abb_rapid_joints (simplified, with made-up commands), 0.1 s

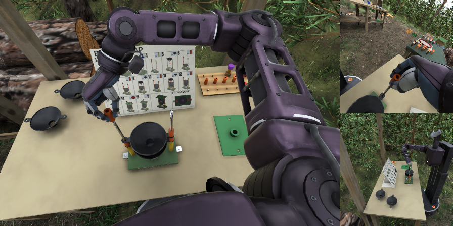R joints 90 33 -82 111 116 -64 -10, 361 35 313, -30 0 -95, 0 100 0, 8, tips 13 27 104, 21 45 105, 5 50 105, -9 36 47, -18 35 43. Torso joints 670. Base. Camera 116 -28 638, 51 -20 -84, -37 -93 0
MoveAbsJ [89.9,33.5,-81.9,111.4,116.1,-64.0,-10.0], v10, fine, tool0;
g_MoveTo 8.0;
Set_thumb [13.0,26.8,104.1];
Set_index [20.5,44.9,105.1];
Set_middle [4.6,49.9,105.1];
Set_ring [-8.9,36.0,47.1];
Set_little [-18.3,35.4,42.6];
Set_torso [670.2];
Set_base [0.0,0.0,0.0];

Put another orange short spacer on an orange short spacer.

MoveAbsJ [89.1,33.5,-82.3,111.5,115.4,-63.6,-10.3], v40, fine, tool0;
g_MoveTo 0.0;
Set_thumb [13.0,38.3,100.8];
Set_index [19.3,40.8,103.4];
Set_middle [4.5,41.5,101.2];
Set_ring [-9.0,36.2,47.1];
Set_little [-18.0,35.5,42.5];
Set_base [-0.1,-0.2,0.0];
